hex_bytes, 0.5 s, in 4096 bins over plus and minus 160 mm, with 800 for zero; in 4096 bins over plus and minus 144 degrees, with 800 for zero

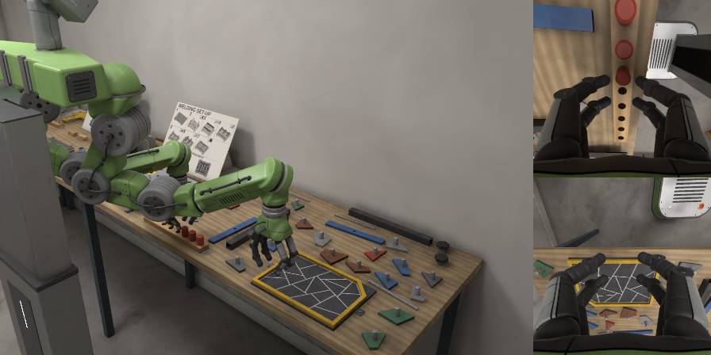R 19 717 1038, 0 100 0, -76 0 65, 44, tips 18 -30 146, 18 30 147, -18 30 147, -18 -30 147. L -290 806 1412, -1 100 1, -67 0 -74, 34, tips 18 25 146, 18 -25 146, -18 -25 146, -18 24 146. Base. Camera 873, 0 41 91, 100 0 0

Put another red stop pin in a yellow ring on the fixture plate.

800800800800800800A708008008008008008008008008008008008008067FC8C9800800800BAA800800800800800800800800800800800800800800800
